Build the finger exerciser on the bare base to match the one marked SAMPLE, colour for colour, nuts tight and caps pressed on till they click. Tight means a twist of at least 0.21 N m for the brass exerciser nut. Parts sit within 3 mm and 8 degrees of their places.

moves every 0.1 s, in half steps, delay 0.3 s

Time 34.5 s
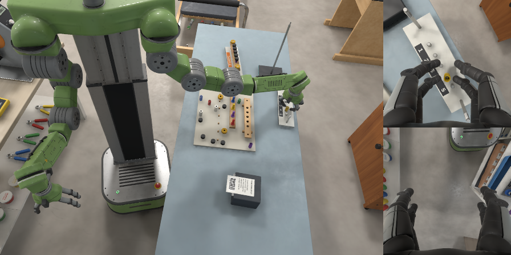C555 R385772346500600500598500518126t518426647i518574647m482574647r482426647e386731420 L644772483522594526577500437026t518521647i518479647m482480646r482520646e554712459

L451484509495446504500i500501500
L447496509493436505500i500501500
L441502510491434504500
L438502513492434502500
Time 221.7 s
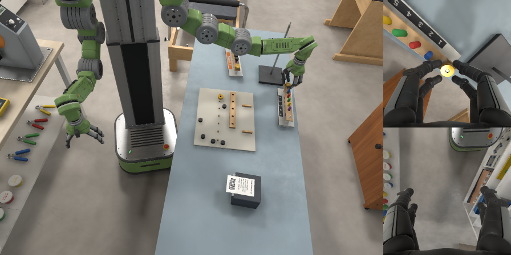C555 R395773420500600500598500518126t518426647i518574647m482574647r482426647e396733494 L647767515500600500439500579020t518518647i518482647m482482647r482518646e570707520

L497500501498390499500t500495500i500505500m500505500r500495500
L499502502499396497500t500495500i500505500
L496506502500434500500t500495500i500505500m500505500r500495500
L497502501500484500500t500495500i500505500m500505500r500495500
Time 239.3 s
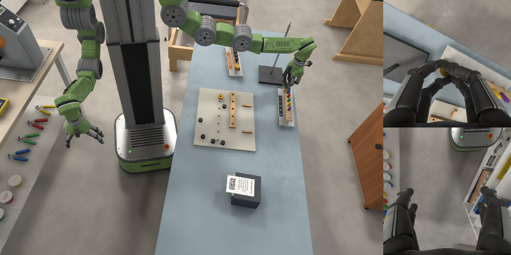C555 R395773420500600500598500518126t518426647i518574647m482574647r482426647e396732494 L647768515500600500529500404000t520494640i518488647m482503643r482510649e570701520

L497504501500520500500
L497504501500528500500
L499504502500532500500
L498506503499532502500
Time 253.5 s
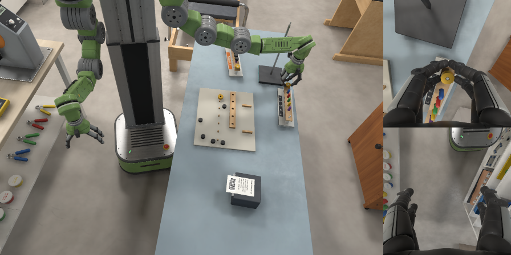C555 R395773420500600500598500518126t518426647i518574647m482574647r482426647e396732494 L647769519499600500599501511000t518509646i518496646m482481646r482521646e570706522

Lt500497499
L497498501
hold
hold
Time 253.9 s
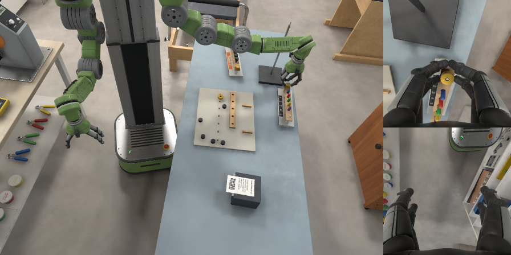C555 R395773420500600500598500518126t518426647i518574647m482574647r482426647e396732494 L647769519499600500600501503000t518509646i518496646m482480646r482521646e570705522

Lt500498499
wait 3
Lt500501500i500500499m500504499r500495499
Lt500509501i500490501m500501500r500498500
Lt500515501i500482501m500498500r500501500
Lt500514501i500482501m500497500r500502500
Lt500508500
hold
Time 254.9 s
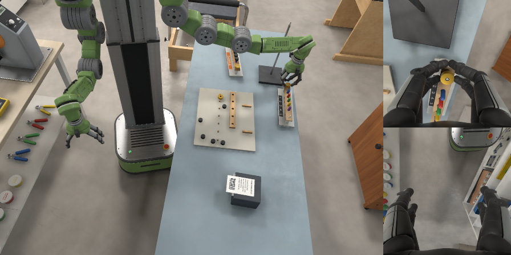C555 R395773420500600500598500518126t518426647i518574647m482574647r482426647e396732494 L647769519500600500600500503006t518513646i518491646m482479647r482522647e570705522

Li500498500
L497494501
L493474501t500499500i500501500
L485450498i500502500m500502500r500498500
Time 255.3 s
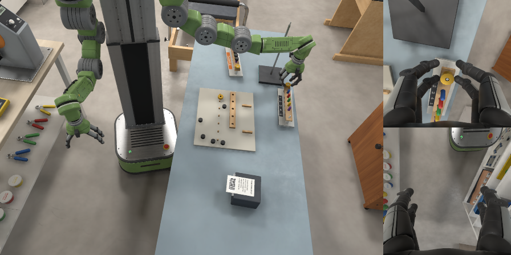C555 R395773420500600500598500518126t518426647i518574647m482574647r482426647e396732494 L647769519500600500600500503031t518524647i518477647m482477647r482523647e570705522

L469454494500484500500t500498499i500504499m500503499r500497499
L453476490500462500500t500493498i500511497m500511497r500489497
L437498485500446500500t500500501i500501500m500501500r500499500
L427508482499440502500t500496499i500506498m500506498r500494498
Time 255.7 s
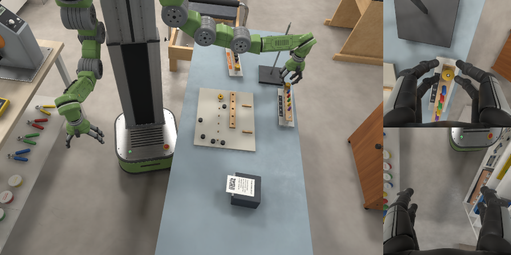C555 R396772420500600500598500518126t518426647i518574647m482574647r482426647e396732494 L645763519500600500600500504030t518523646i518477647m482477647r482523647e567708522

L422512479499440502500t500502501i500496501m500496501r500504501
L419512477499438502500m500497501r500503501
L419514477501438503500
L421514478500438504500
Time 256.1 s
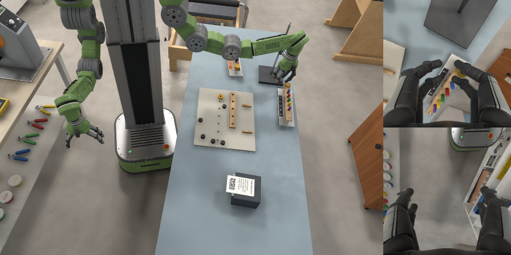C555 R395773420500600500598500518126t518426647i518574647m482574647r482426647e396732494 L632762515501600500591499542021t518520646i518483645m482483645r482517645e555721520

L420514480498438503500
L421512481499438502500
L422512479501438503500
L424512480501440503500
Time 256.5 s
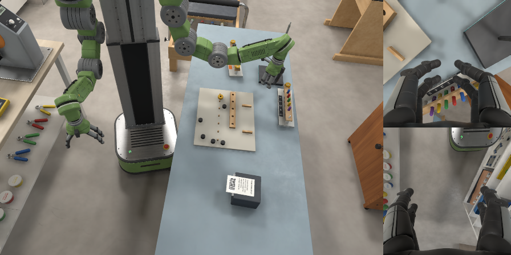C555 R395773420500600500598500518126t518426647i518574647m482574647r482426647e396732494 L617765511501600501567499575025t518521646i518480646m482480646r482520646e545728519

L436512482499452502500
L454508488499466502500
L473504494499480502500
hold
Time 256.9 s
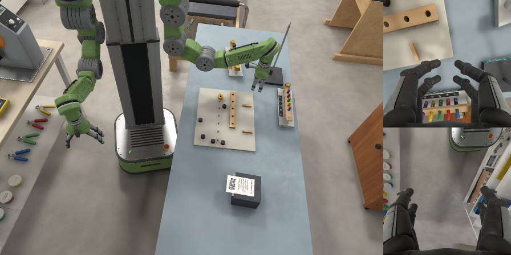C555 R395773420500600500598500518126t518426647i518574647m482574647r482426647e396732494 L599767506501600501523499597026t518521646i518480646m482480646r482520646e527734519

L497500501499498502500
L499500502
hold
B499494500
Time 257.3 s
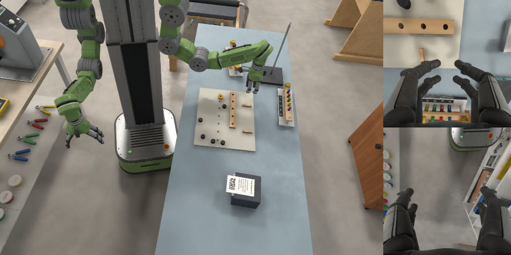C555 R395773420500600500598500518126t518426647i518574647m482574647r482426647e396732494 L595768504501600500511499599026t518521646i518480646m482480646r482520646e524734519

B498481500
B497465500
B496453500
B496445500
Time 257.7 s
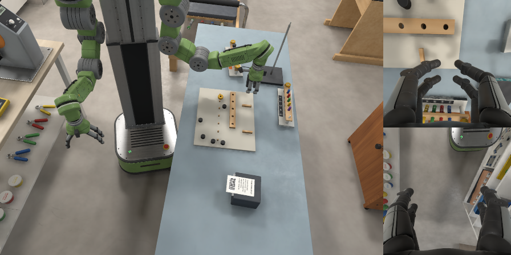C555 R395772420500600500598500518126t518426647i518574647m482574647r482426647e395732494 L594769504500600500510500599026t518521646i518480646m482480646r482520646e524734519

B496444500
B496449500
B496459500
B497472500
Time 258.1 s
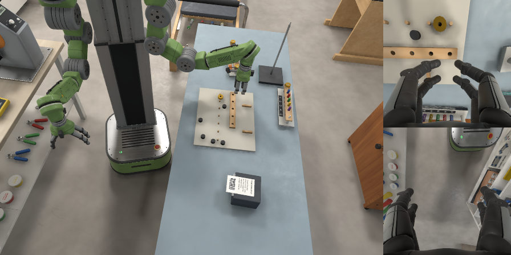C555 R376773418500600500598500518126t518426647i518574647m482574647r482426647e377732492 L575768502500600500510500599026t518521646i518480646m482480646r482520646e505734517

B499487500
hold
hold
L502502501
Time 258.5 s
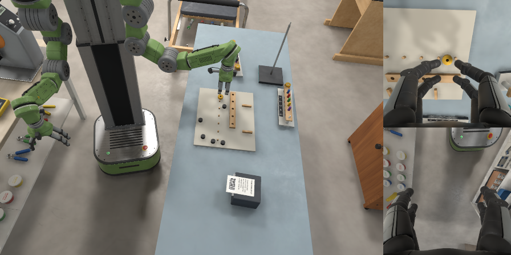C555 R357773416501600500598499518126t518426647i518574647m482574647r482426647e358732490 L556768501501600500510500599026t518521646i518480646m482480646r482520646e487734515

hold
hold
hold
hold
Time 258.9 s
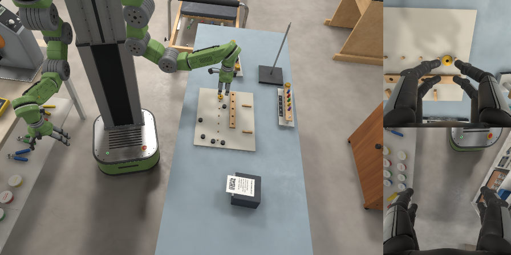C555 R358772416500600500598500518126t518426647i518574647m482574647r482426647e358732490 L557769501500600500510500599026t518521646i518480646m482480646r482520646e486734515

hold
L501512503
L499522502e496512502
L498524503e495510502
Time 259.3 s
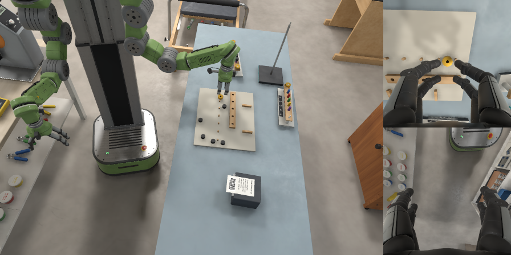C555 R357773416500600500598500518126t518426647i518574647m482574647r482426647e358732490 L556768501500600500510500599026t518521646i518480646m482480646r482520646e486734515

L496520502e493506501
Le497504501
hold
L499498502
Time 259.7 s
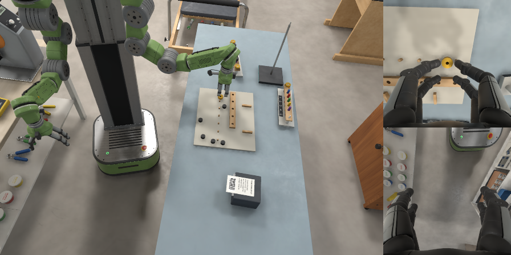C555 R357773416500600500598500518126t518426647i518574647m482574647r482426647e358732490 L557773501500600500510500599026t518521646i518480646m482480646r482520646e485736515

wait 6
L499500502
hold
hold
hold
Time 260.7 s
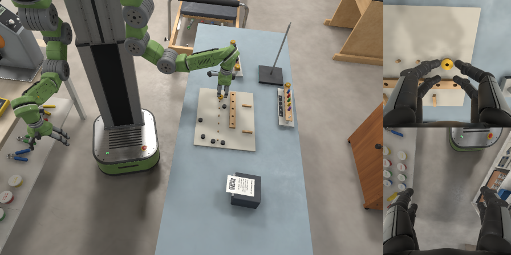C555 R357773416500600500598500518126t518426647i518574647m482574647r482426647e358732490 L557774501500600500510500599026t518521646i518480646m482480646r482520646e485736515

L496516502
L494532503e489512503
L494532503
L496524502
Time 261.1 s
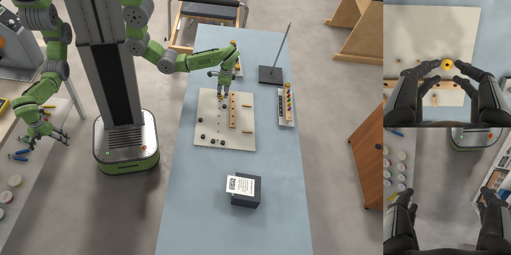C555 R357773416500600500598500518126t518426647i518574647m482574647r482426647e358732490 L556775501500600500510500599026t518521646i518480646m482480646r482520646e485737515

L499514502
hold
L497498501
Lt500498500i500501500m500502500r500498500
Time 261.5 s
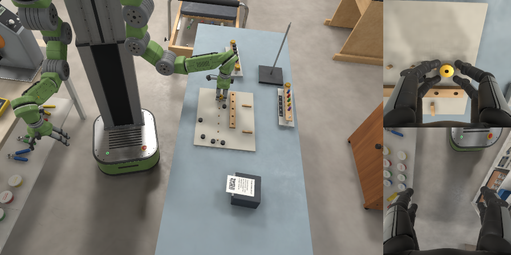C555 R357773416500600500598500518126t518426647i518574647m482574647r482426647e358732490 L556781501500600500510500599026t518521646i518480646m482480646r482520646e483739516

Lt500495500i500504500m500504500r500496500
hold
Lt500495500m500504500r500496500
Lt500496500i500504500m500504500r500496500
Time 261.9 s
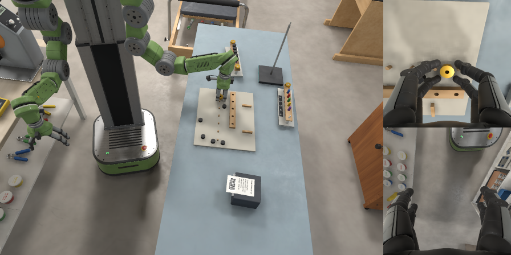C555 R357773416500600500598500518126t518426647i518574647m482574647r482426647e358732490 L556781501500600500510500599024t518520646i518480646m482480646r482520646e483739516

Lt500496500m500504500r500496500
Lt500496500i500504500m500504500r500496500
Lt500496500i500504500m500504500r500496500
Lt500496500m500504500r500496500
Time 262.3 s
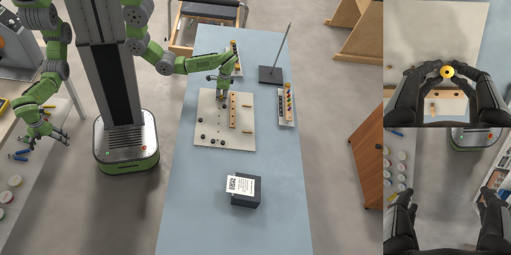C555 R357773416500600500598500518126t518426647i518574647m482574647r482426647e358732490 L556781501500600500510500599014t518514646i518484646m482485646r482515646e483739516

Lt500496500i500504500m500505500r500495500
Lt500499500i500499500m500502500r500501500
Lt500496498i500507497m500507497r500493497
Lt500491495i500514494m500514493r500485493
Lt500487493i500520491m500519490r500479490
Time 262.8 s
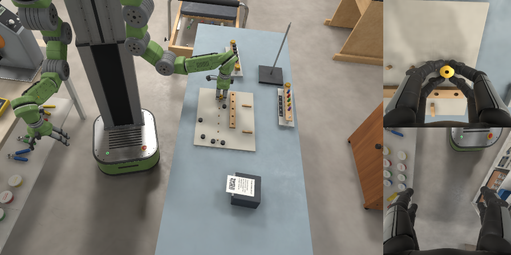C555 R357773416500600500598500518126t518426647i518574647m482574647r482426647e358732490 L556781501500600500510500599006t518509647i518488647m482489647r482511647e483739516

Lt500488494
hold
Lr500486493
hold
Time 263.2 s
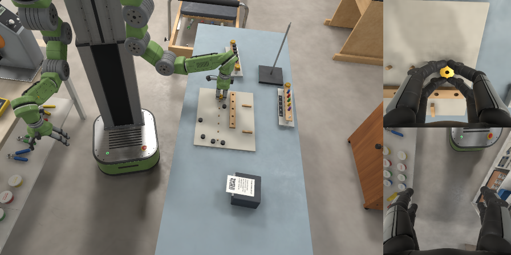C555 R357773416500600500598500518126t518426647i518574647m482574647r482426647e358732490 L556781501500600500510500599000t519506645i518493644m482495644r482505644e483739516

Lm500514493
L499494502
L505470498
L516446493499496502500
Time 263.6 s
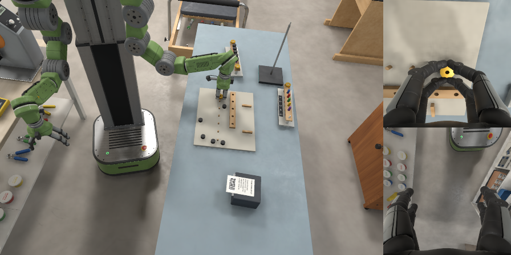C555 R357773416500600500598500518126t518426647i518574647m482574647r482426647e358732490 L556781501500600500510500599000t519506645i518493644m482495644r482505644e483739516

L531450485499474502500
L543466481500450500500
L554474473500440500500
L563472466498438499500
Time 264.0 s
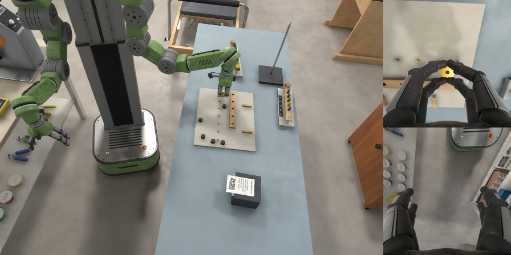C555 R357773416500600500598500518126t518426647i518574647m482574647r482426647e358732490 L558774500500600500507500600000t520506645i518493644m482496644r482505644e486736515

L565472466499436497500
L567470467499436497500
L566470468499436497500
L564470467499438497500
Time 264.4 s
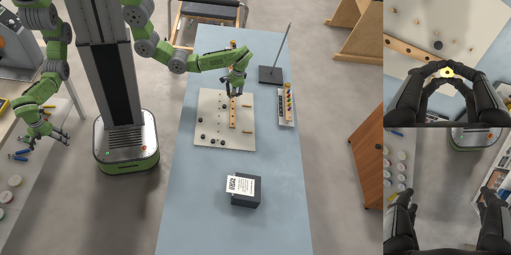C555 R357773416500600500598500518126t518426647i518574647m482574647r482426647e358732490 L571768493499600500463500593000t520506645i518493644m482496644r482505644e499731511

L565470466499436497500
L565470466499436497500
L564470467499438497500
L562472468499442497500
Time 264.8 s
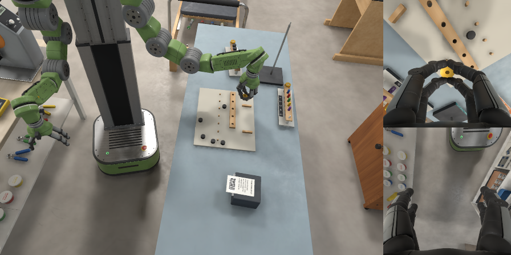C555 R357772416500600500598500518126t518426647i518574647m482574647r482426647e358732490 L586763486499600500425499566000t520506645i518493644m482496644r482505644e514725506

L549476475498454496500
L533482482498466496500
L516490493499482497500
hold
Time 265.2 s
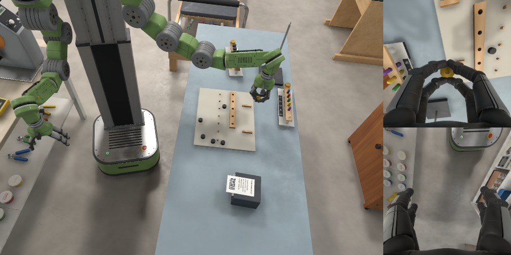C555 R357773416500600500598500518126t518426647i518574647m482574647r482426647e358732490 L601757478499600500403499523000t520506645i518493644m482496644r482505644e528708499

hold
hold
Le500498500 B502503500
L497498501498500499500 B508512500
